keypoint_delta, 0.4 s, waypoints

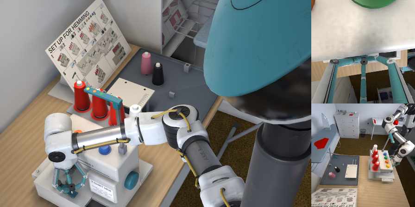R -284 1342 901, 0 100 0, 37 1 -93, 19, tips 0 -13 199, 15 9 199, -14 9 199. Base. Camera 2243, 0 72 69, 100 0 0

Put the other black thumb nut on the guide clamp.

R498508502506501487495501515t501510497i479489491m517493494 B500500500
